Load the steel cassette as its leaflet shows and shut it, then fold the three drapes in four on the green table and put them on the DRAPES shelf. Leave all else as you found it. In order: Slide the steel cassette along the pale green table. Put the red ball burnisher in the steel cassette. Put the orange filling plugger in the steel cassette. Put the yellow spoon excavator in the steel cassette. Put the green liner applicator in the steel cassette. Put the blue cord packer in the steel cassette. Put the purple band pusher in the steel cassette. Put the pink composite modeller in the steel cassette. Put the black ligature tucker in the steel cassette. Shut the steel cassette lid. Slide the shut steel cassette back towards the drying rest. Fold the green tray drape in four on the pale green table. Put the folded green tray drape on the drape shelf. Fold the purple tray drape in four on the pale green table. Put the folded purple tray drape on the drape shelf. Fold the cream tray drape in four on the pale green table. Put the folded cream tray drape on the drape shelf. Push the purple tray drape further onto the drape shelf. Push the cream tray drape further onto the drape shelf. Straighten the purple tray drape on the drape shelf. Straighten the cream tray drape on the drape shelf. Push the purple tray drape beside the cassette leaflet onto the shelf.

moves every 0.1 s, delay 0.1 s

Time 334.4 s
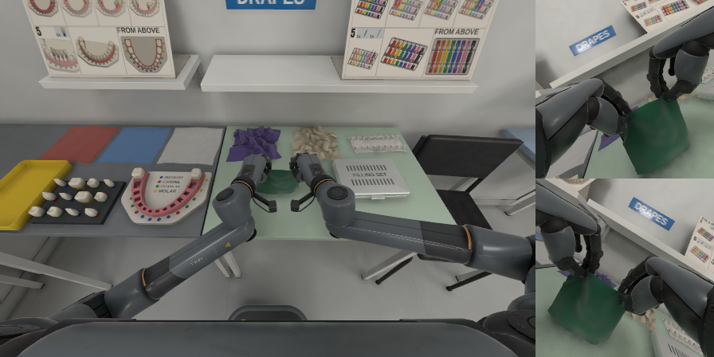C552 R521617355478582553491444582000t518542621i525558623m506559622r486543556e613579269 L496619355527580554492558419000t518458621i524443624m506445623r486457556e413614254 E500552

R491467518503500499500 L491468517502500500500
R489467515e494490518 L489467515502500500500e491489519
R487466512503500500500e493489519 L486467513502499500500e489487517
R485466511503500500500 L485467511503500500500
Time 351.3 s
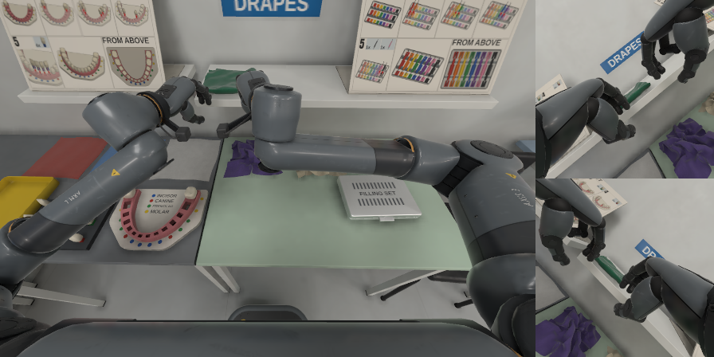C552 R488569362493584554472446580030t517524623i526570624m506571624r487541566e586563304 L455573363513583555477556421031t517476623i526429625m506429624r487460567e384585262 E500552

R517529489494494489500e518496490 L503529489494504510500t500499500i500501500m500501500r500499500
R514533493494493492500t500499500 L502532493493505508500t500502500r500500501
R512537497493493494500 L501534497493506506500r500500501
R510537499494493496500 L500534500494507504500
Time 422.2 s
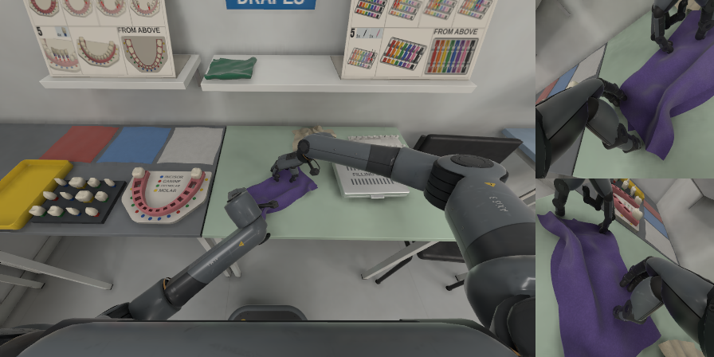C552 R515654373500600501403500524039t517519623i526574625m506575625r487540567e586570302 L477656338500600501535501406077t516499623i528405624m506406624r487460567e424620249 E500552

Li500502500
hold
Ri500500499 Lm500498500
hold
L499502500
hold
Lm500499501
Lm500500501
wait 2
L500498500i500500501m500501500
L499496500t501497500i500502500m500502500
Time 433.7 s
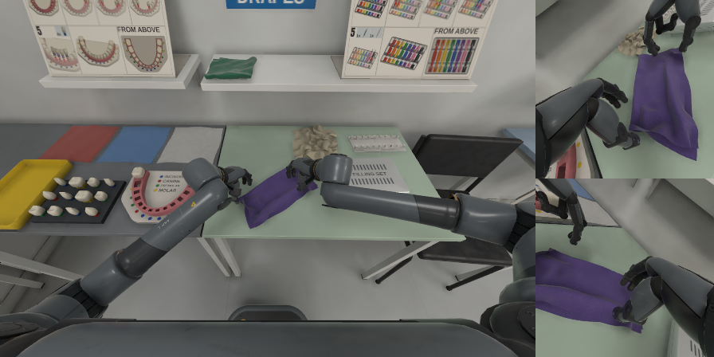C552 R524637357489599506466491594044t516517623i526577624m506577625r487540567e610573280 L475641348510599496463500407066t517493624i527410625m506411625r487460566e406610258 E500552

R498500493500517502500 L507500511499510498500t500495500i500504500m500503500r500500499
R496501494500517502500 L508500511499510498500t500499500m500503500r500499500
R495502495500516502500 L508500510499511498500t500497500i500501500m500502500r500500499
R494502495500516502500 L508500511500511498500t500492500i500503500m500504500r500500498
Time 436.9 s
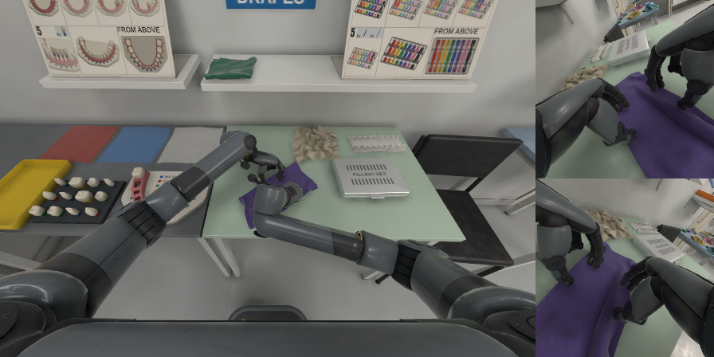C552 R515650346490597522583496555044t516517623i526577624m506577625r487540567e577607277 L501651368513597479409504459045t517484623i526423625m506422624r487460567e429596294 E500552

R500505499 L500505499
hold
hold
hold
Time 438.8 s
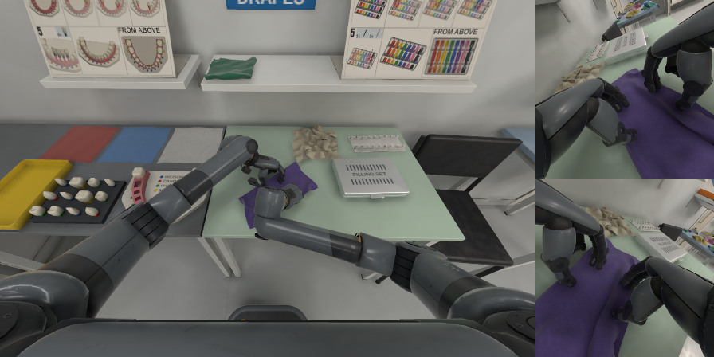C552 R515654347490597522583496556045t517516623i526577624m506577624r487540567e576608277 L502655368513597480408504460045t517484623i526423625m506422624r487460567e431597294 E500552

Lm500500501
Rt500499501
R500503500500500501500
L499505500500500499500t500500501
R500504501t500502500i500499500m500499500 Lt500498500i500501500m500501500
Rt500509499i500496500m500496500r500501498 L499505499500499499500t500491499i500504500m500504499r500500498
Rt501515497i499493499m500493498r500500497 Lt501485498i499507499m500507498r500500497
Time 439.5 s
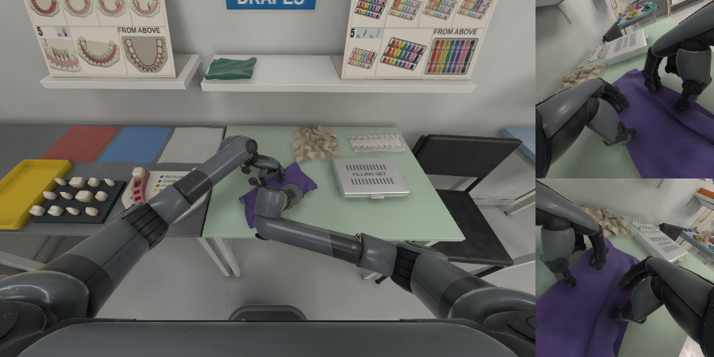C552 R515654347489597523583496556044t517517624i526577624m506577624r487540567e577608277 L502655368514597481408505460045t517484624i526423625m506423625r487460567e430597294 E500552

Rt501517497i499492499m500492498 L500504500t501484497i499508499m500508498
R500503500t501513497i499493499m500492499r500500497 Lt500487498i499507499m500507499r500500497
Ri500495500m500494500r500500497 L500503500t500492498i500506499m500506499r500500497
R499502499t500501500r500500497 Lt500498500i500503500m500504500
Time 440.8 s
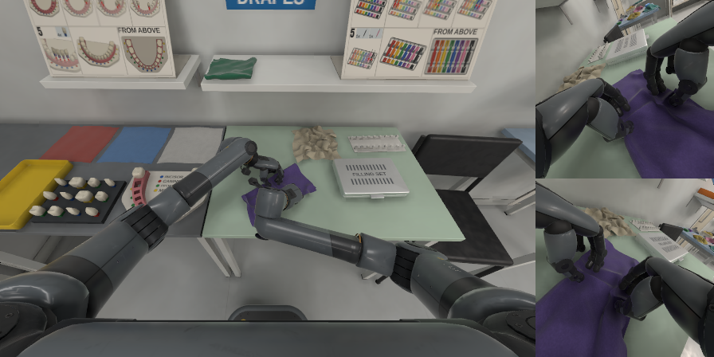C552 R515654348489597523583496556022t517528623i525568625m506566623r487541562e576608276 L502655368515597482409506459019t517469622i525433624m506434623r487459562e430598293 E500552

Rt499496501m500505502r500499504 L499505500t499508502m500495502r500500504
Rt499496501r500500502 Lt499509502
Rt500501500i500498500m500502502 L498505500t499502501m500499501
Rt500508498i500495499m500499500r500500498 Lt500494499i500503500m500502500r500500498
Rt501514497i499492499m500496500r500500497 Lt500488497i500506499m500505498r500500497
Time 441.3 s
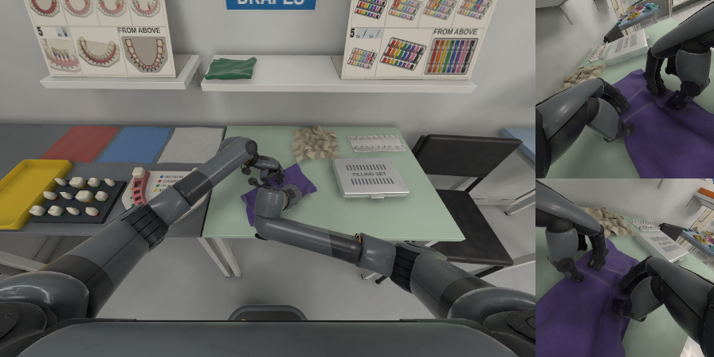C552 R514654348489597523583496556027t517525623i526570625m506567623r487540567e576608277 L502655368515597481409506460025t518472623i526430624m506431624r487460567e430598293 E500552

Rt501514496i499493498m500495499 Lt500487497i500506499m500506498
Rt501509498m500496500r500500497 Lt500493498m500505499r500500497
Rt500501500i500499500m500499501r500500497 Lt500501501i500500501m500502501r500500497
Rt499496502i500502501m500501501 Lt500504502
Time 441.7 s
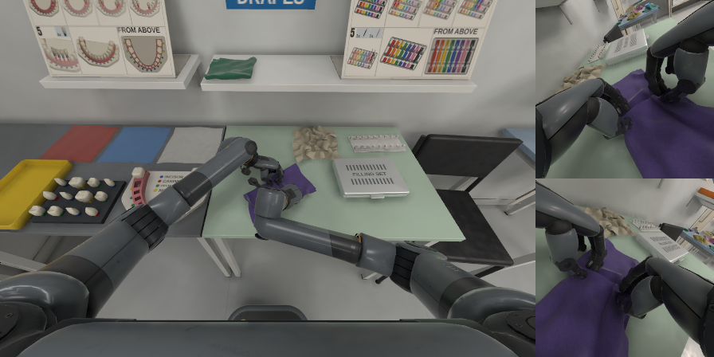C552 R514654347489597523583496556007t518539620i525562623m506563622r487540563e576608276 L502655368515597482409506460009t518461621i525436623m506435622r487460564e430598293 E500552

Rt499495502r500500497 Lt500505502i500498501r500500497
Rt499495502m500501502r500501498 Li500499500m500501501r500499498
Lt499503501r500499499
Rt500497501r500501501 Lt499503501m500500501r500499501
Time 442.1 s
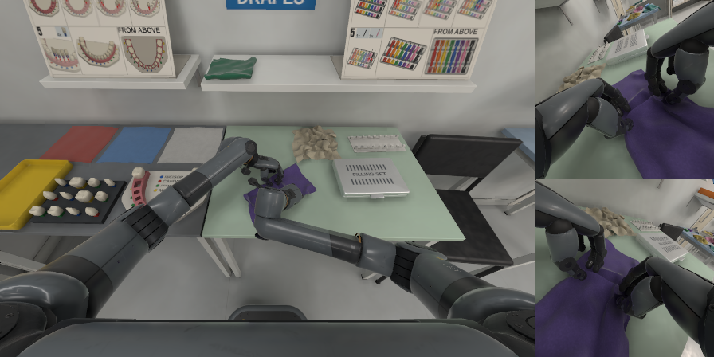C552 R514654347489597523583496556012t517535622i525563624m506564622r487540560e576608276 L502655368515597482409507460013t518464622i525434624m506435623r487459560e430598293 E500552

Rr500500502 Lt499503501r500500502
R500504500r500500503 Lr500501503
Rt500498500 Lr500501503
R500504500500500499500r500500502 L498505499500500499500t499503501
R499504500501500497500m500502501r500499502 L498505499501500497500r500500502
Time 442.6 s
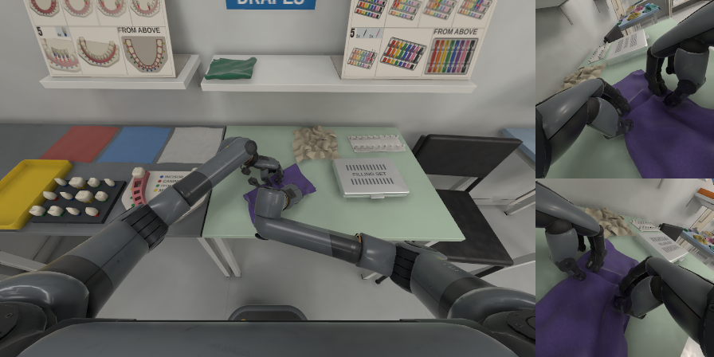C552 R514654348489597523583496556015t517532623i525563624m506563623r487541562e576608276 L502655368515597482409506460014t518465623i525434624m506435624r487460563e430598293 E500552

Ri500501501 L498505499501500496500
R499504500500500499500
R500504500t499498501r500500501 Lr500500501
Rt499497501i500501500r500500502 Lt499506501m500499500r500500501
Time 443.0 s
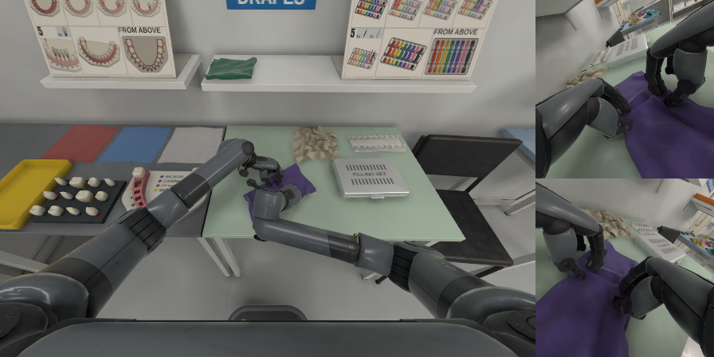C552 R515654348493597524583492556016t517532623i525564625m506564623r487540564e576608277 L502655368519597484409511460013t518464623i525434624m506435624r487460565e429599292 E500552

Rt499496501i500502500r500500502 Lt499508501r500500502
Rm500502502r500500502
Rt499495501m500503502 Lt499509501
Rt499494501 Lt499510502
Rt499494501m500504502 Lt499511502
Rt499496501i500499500m500503502 Lt499510502i500499500
Rt500501500i500498500m500501501 L498505499t499504501
Rt500508498i500495499m500498499r500500498 L498505499500500500500t500497499i500502499m500502499r500500499
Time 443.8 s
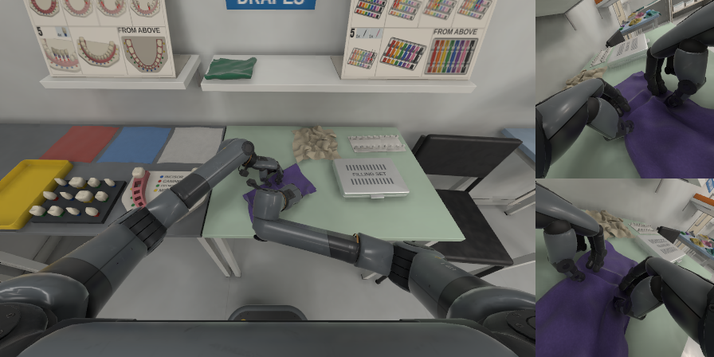C552 R514654348492597524583492556019t517530623i525566625m506564624r487540567e575608277 L502655368519597483409511460018t518468622i525434624m506434624r487460567e429599292 E500552

R500505500500500499500t501514496i499493498m500495498r500500497 Lt499501501i500502500m500502500r500501500
Rt501514496i499493498m500494498 Lt499500502i500503501m500504501r500500501
R499503499500499499500r500500497 L500504500500500499500t499501502i500502501r500500501
R499503500500499499500r500500497 L499505500t499499501i500504500m500504500
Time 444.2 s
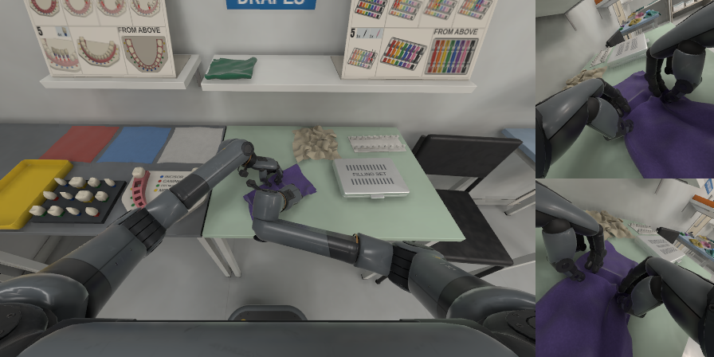C552 R515654348494597525583491555003t518540621i525560623m506560622r487540564e575608277 L502655368519597484409511460014t518466623i525435624m506436624r487460567e429599291 E500552

R500503501500500499500t500505499i500497499m500497500r500500497 Lt499497500i499506500m500506500
R500504501i500496499r500500497 Lt499497500
Rt500506498m500497500r500500497 L500505500t499497500i500505500m500505500
Ri500495499m500497500 L499505500t499497501i499506500m500506500
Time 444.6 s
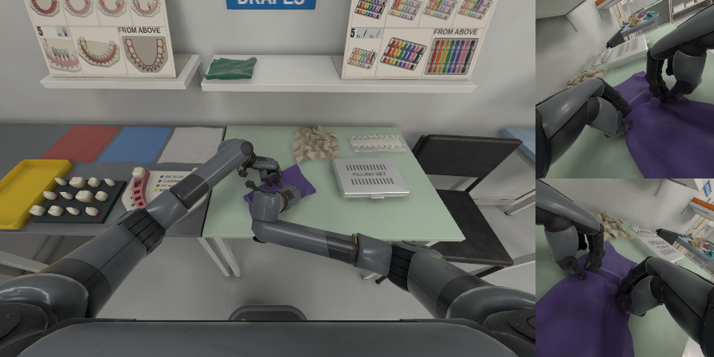C552 R514654348495597525582490556001t518541621i525560623m506558622r487540561e575608277 L502655368520597484409512460006t518464623i525441625m506441625r487460567e429599291 E500552

Rm500497500r500501498 Lt499496500i499506500
Rr500501498 Lt499495499i499507499m500501499
Rt501507498i500494498m500497499 Lt500499499i499509498
Rr500501499 Lt500492498i500506498m500505498r500500499
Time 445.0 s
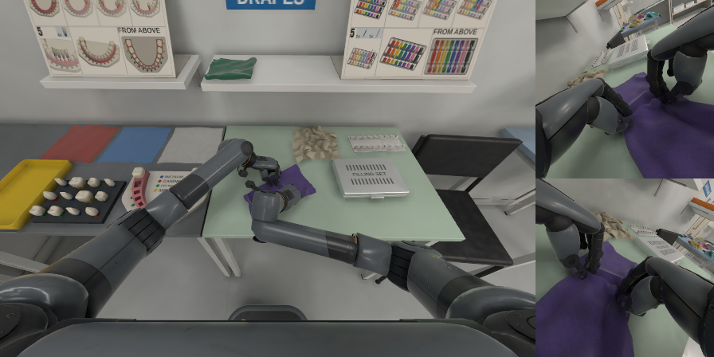C552 R514654348495597525582490556001t518541621i525560624m506558622r487541558e575608277 L502655368520597484409513460002t517463624i524445626m506443626r487460567e429599291 E500552

Lt501487496i499508497m500509497r500500497
Rm500496500r500502499 Lt501481494i499510496m500510496
Lm500509496r500500497
Lr500500497
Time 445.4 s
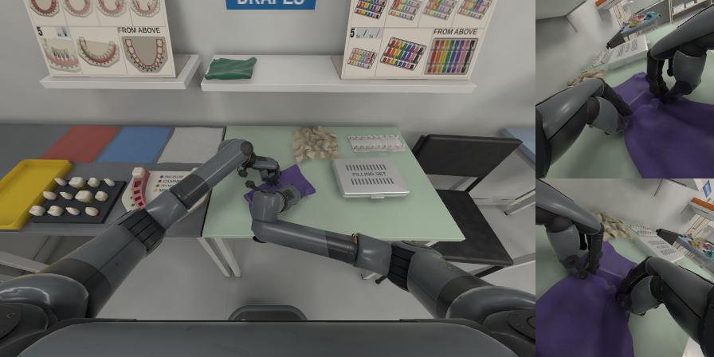C552 R514654348495597525582490556000t518542621i525560624m506557622r486543556e575608277 L502655368520597484409513460000t517461624i524445626m506446625r487460564e429599291 E500552

Lr500500497
Lr500500497
R500504500 L499504500r500500497
R500502500 L499503500
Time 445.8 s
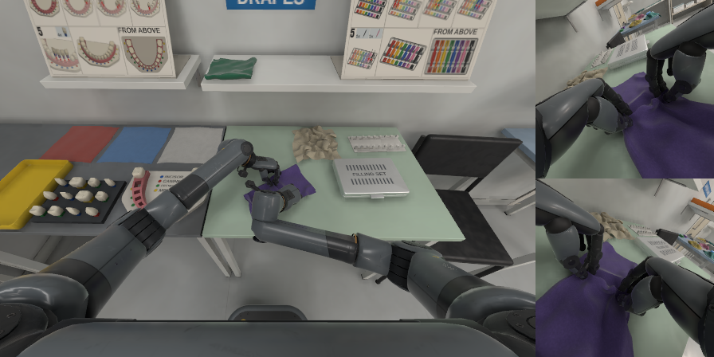C552 R514654348495597525582490556000t518542621i525560624m506557623r486543556e575608277 L502655368520597484409513460000t517461624i524445626m506446625r487460561e429599291 E500552

R500501500 L499501500r500499497
R500499500t501508497i499493498 L499499500
R500497500 L499497500
R500495500m500496498 L500495500r500499499
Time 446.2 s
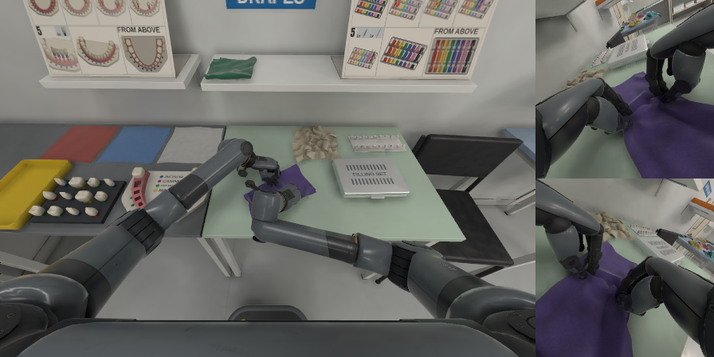C552 R514653347495597525582490556000t518541621i525559624m506557623r486543556e575608277 L502654367520597484409512460000t517461624i524445626m506446625r487459558e428599291 E500552

R500494500 L500494500
R500494500 L500494500r500499499
R500495500 L500494500
R500495500 L500495500
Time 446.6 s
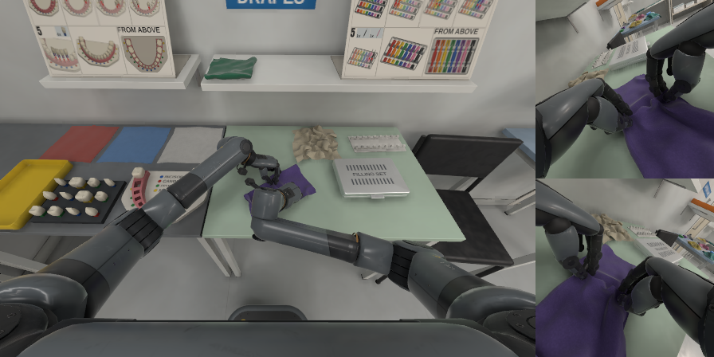C552 R514651347495597525582490556000t518541621i525559624m506557623r486543556e575608277 L502652367520597484409512460000t517461624i524445626m506446625r486458557e428599291 E500552

R500496500 L500496500
hold
hold
hold
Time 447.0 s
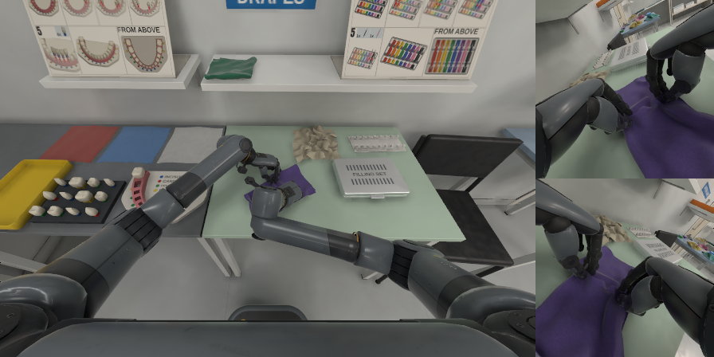C552 R514650347495597525582490556000t518541621i525559624m506557623r486543556e575608277 L502650367520597484409512460000t517461624i524445626m506446625r486458556e427599291 E500552

R500498500t501510497i499493498m500495498 L500499500t502481493i499513495m500509496
R500496500t501511496 L500497500
R500494500 L500494500t502480492
R500493500i499492497m500494497 L500492499m500510495
R500490501 L500490500
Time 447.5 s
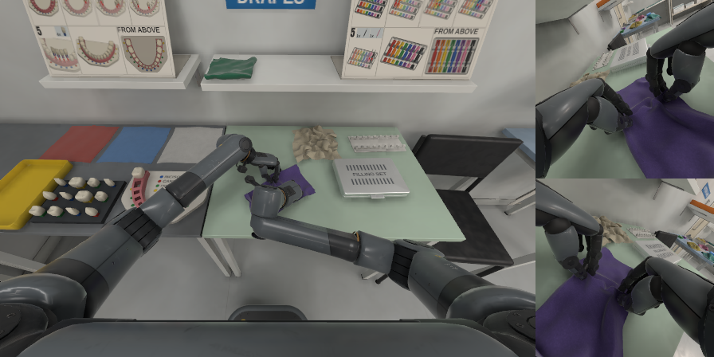C552 R514648347495597525582490556000t518541621i525559624m506557623r486543556e575608277 L502649367520597484409512460000t517461624i524445626m506446625r486458556e427598291 E500552

R500488500 L500489500
R500488500t501512496m500494498 L500488500
R500488500e501496505 L500487500
R500488500 L499487500
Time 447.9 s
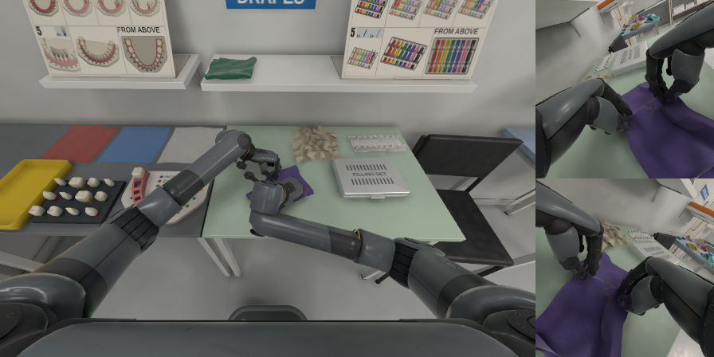C552 R514644347494597525582490556000t518541622i525559624m506557623r486543556e575607278 L502644367520597484409512460000t517461624i524445626m506446625r486458556e425598291 E500552

R500488500t501512495i499491497m500493497 L500488500
R500488500 L500488500
R500487500 L500488500
R500488500 L500488499
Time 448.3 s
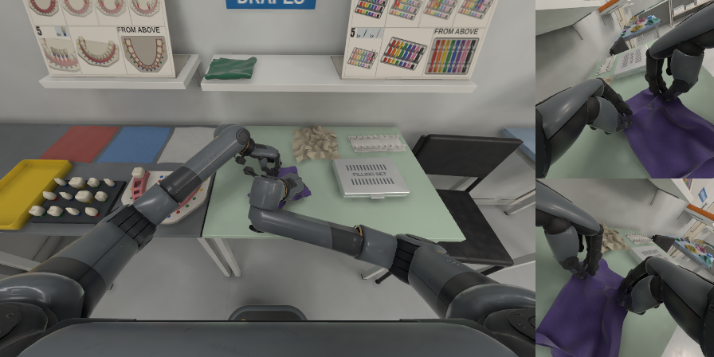C552 R514638347495597525582490556000t518542622i525559624m506556624r486543556e576606279 L502639367520597484409512460000t517461624i524445626m506446625r486458556e424597292 E500552

R500488500 L500488500
R500489500t501513495 L500489500
R500491500 L500491500
R500494500 L500494500
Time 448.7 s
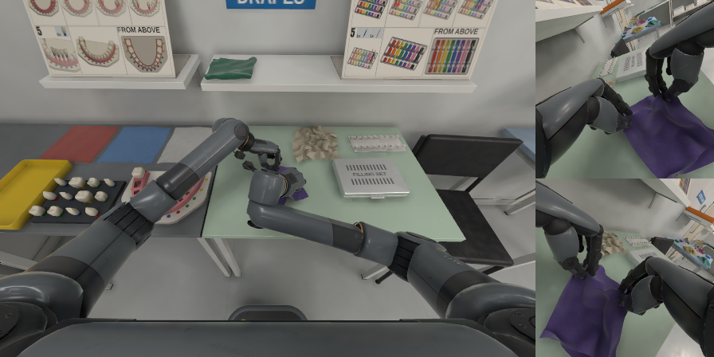C552 R514633347494597525582490556000t518541622i525559624m506556624r486543556e575605280 L502634367520597484409512460000t517461624i524445626m506446625r486458556e423595292 E500552

R500496500 L500495500
hold
hold
hold
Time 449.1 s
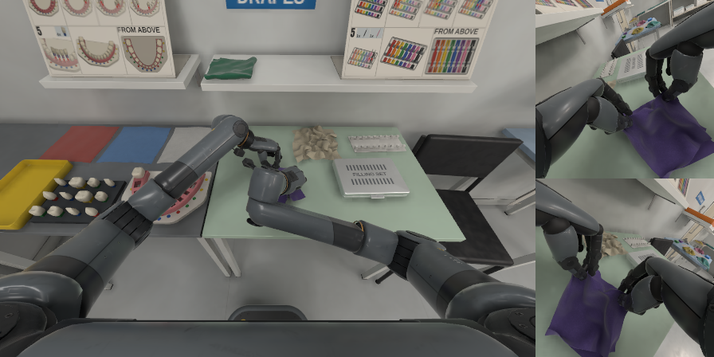C552 R514631347495597525582490556000t518541622i525559624m506556624r486543556e575605281 L502632367520597484409512460000t517461624i524445626m506446625r486458556e423595293 E500552

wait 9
R499497500 L500497500
R499493500500499500500 L500494499500499500500
R500490501500498500500 L500490499500497500500
R502488501500497500500e506494505 L499488499500497500500
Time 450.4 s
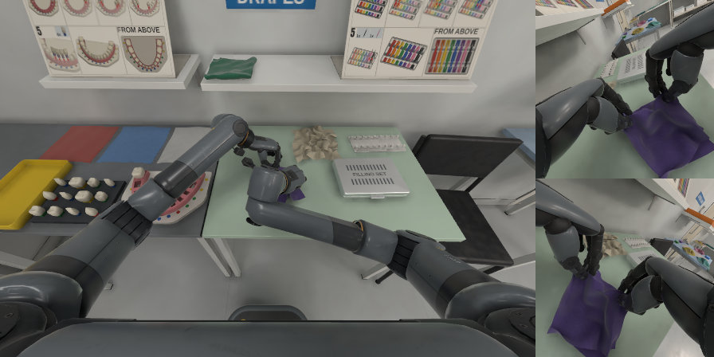C552 R514630347494597525582490556000t518541622i525559624m506556624r486543556e575605281 L502631367520597484409512459000t517461624i524445626m506446625r486458556e422595293 E500552

R502484501500495500500 L498484498500496500500
R503481501500493500500 L497481498500494500500
R503480502500492500500 L497480498500492500500
R503481502500492500500 L497480497500491500500
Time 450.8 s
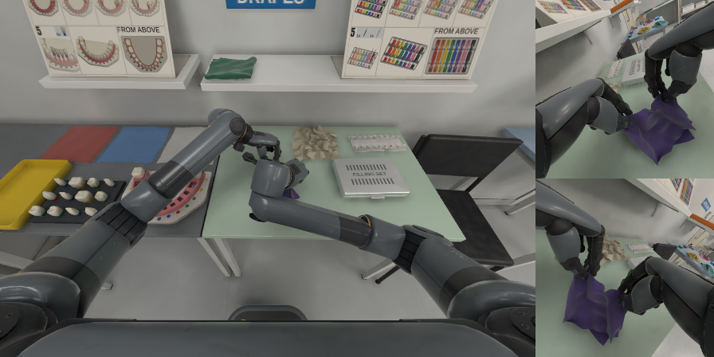C552 R515623348493597524578490562000t518541622i525559624m506556624r486543556e578602283 L501624367521597485412512453000t517461624i524445626m506446625r486458556e420595292 E500552

R503482503500491500500 L497482497500490500500
R504483505501489500500 L498484498500489500500
R505486506501489500500 L498486499501489500500
R506489507501489499500 L499489500501490499500
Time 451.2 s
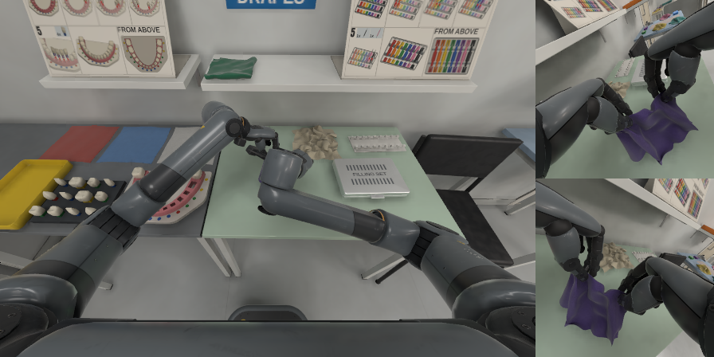C552 R516615349489597523568490573000t518541622i525559624m506556624r486543556e583599284 L500616366523597489421512441000t517461624i524445626m506446625r486458556e417595290 E500552

R506492509501489499500e517488500 L500492502501490499500
R506495511502490499500 L501495503502489499500
R506497512502490499500 L501497504502489499500
R507498512502489499500 L501497504502490499500
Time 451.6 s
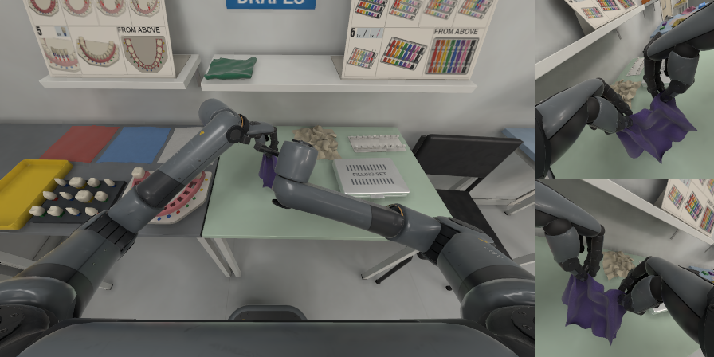C552 R519611353487596524555487583000t518541622i525559624m506556624r486543556e590594283 L500612367526597495431515429000t517461624i524445626m506447625r486458556e416597287 E500552

R507497512502489500500 L502497505502490499500
R506497512502490500500 L502497504502489499500
R506497512503490499500 L502497504503489499500
R506497512503489499500 L502497504503489499500
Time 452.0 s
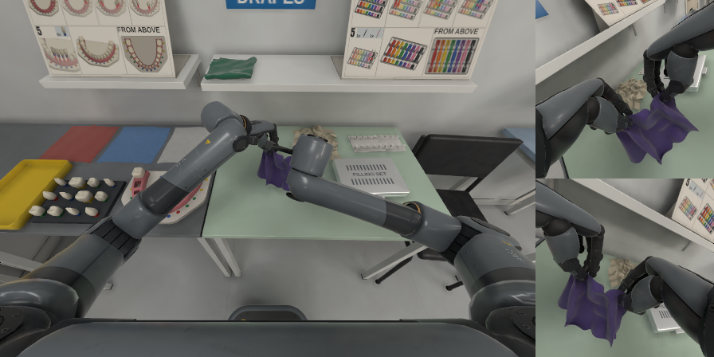C552 R521610359484596524541484590000t518541622i525559624m506556624r486543556e596591281 L500611369527596502444518419000t517461624i524445626m506447625r486458556e417599286 E500552

R505497512502489500500 L502498504502489499500
R506497513502490500500 L503498504502490499500
R506498513503490499500 L503498504502490499500
R505497513503489499500e511488498 L503498504502489499500
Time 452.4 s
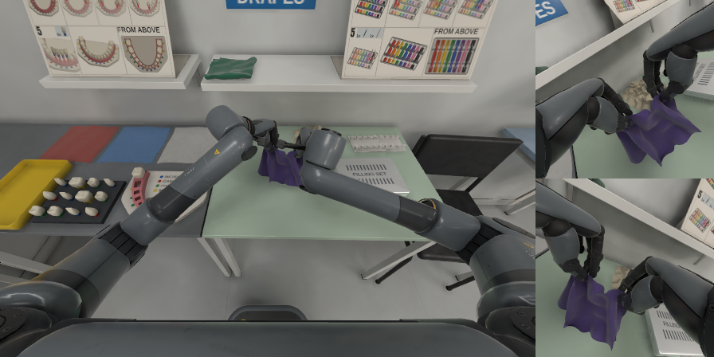C552 R524609364482595524525481595000t519542622i525559624m506556624r486543556e601587280 L502610371528595510458522412000t517461624i524445626m506447625r486458556e420602284 E500552

R505497513502489499500 L503497504503489499500
R506497513502490499500 L503497504503490499500
R505497513503490499500 L503498503502490499500
R504497512503489500500 L504498503502489499500
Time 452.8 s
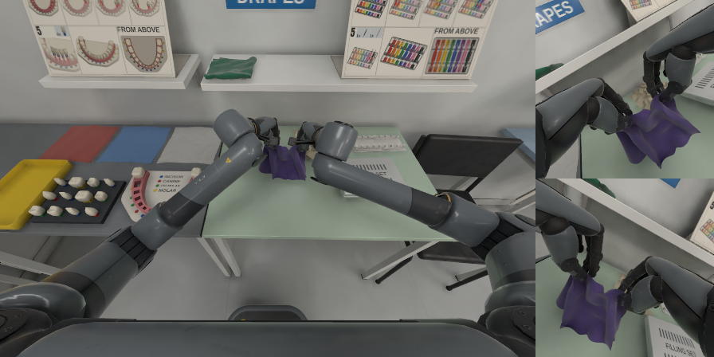C552 R526608370480595525509477597000t519542622i525559624m506556624r486543556e605582279 L503608373528594518473526407000t517461624i524445626m506447625r486458556e425605283 E500552

R504498511502491500500 L504498503502490499500
R503498509501493499500 L503498503502493500500
R502498507501494499500 L501499502502495500500
R501498505501496500500 L501499502501496500500
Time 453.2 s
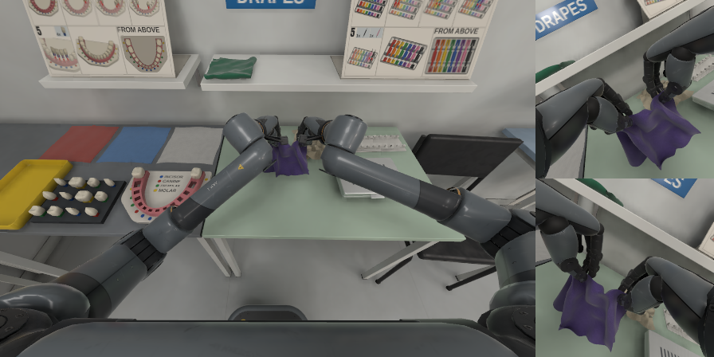C552 R527607375478594524496474596000t519542622i525559624m506556624r486543556e607579279 L504608375526594524486528405000t517461624i524445626m506447625r486458556e429607282 E500552

hold
L501499500500499500500
hold
hold
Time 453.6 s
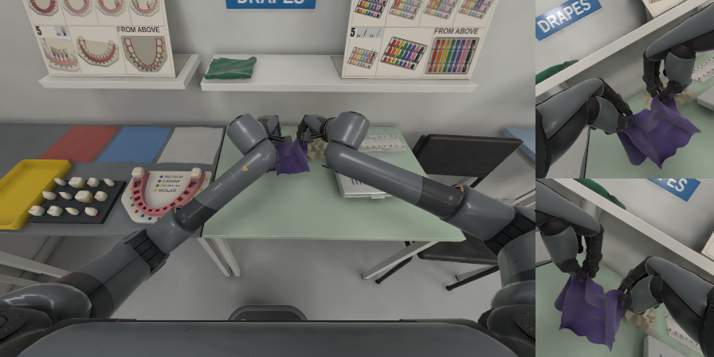C552 R528606376477594524492473596000t519542622i525559624m506556624r486543556e607578279 L504608375525593526490529405000t517461624i524445626m506447625r486458556e431607282 E500552

R500500500
hold
hold
hold
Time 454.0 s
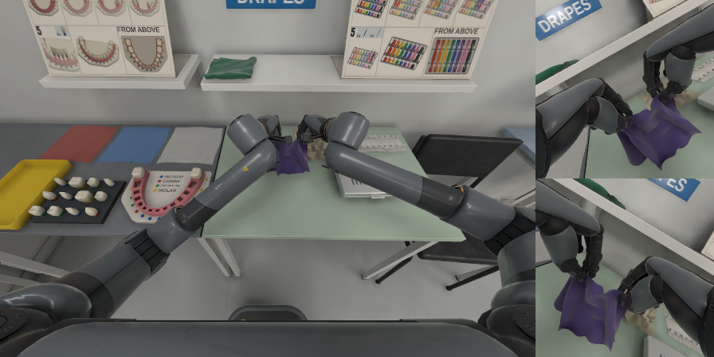C552 R528606376477594525492473596000t519542622i525559624m506556624r486543556e607578279 L505607375525593526490529405000t517461624i524445626m506447625r486458556e431607282 E500552

hold
hold
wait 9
R501503499501499500500 L499503499501500500500
R501507498502499500500 L498507498502500499500
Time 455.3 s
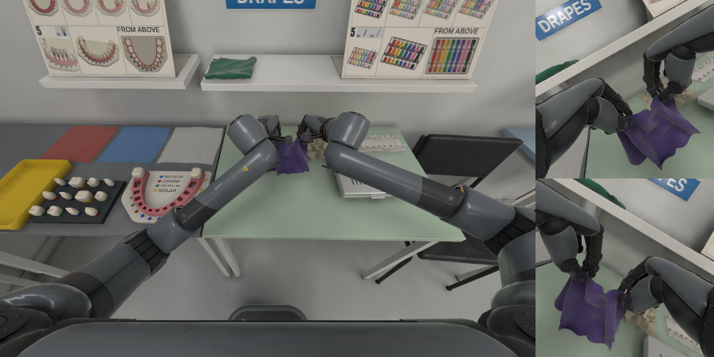C552 R528606376477594525492473596000t519542622i525559624m506556624r486543556e607578279 L504607375525593526490529405000t517461624i524445626m506447625r486458556e431607282 E500552

R502511496503500500500 L498511497503500499500
R501514495503500500500 L498515496503500500500
R501518493504500500500 L498518493504500500500
R501520490505500500500 L498520491505500499500e492508482
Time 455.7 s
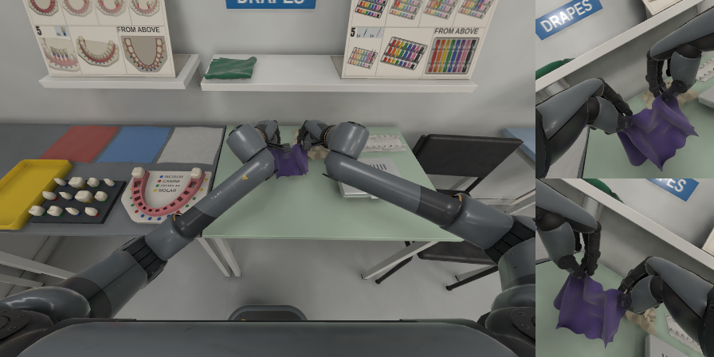C552 R528611375477593528492470595000t519542622i525559624m506556624r486543556e608581276 L504612374525592530490533406000t517461624i524445626m506447625r486458556e429609279 E500552

R501520487505500500500 L499520487505500499500
R500518485505499500500 L499519485505500499500
R500517483505499500500 L499518483505500500500
R500515481504500499500e502511481 L499516482504500500500
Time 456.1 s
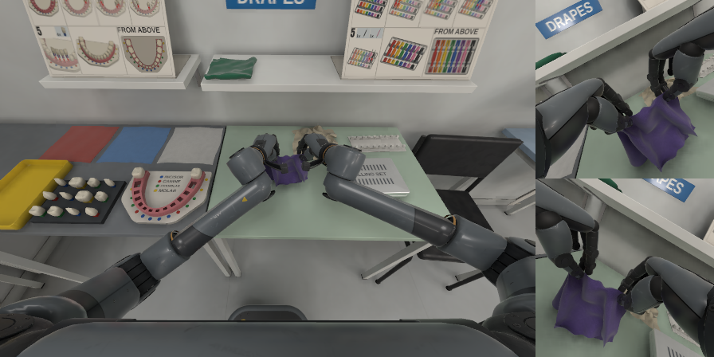C552 R529620370477591535491463592000t519542622i525559624m506556624r486543556e608588268 L503621369526589536491540409000t517461624i524445626m506447625r486458556e426614270 E500552

R500515481504500499500e502510481 L499515481504500500500
R500515481504500500500e500511479 L499515482504500499500
R499514481504500500500e499512477 L500515482504500499500
R499514480504500500500e498512477 L500515481504500500500
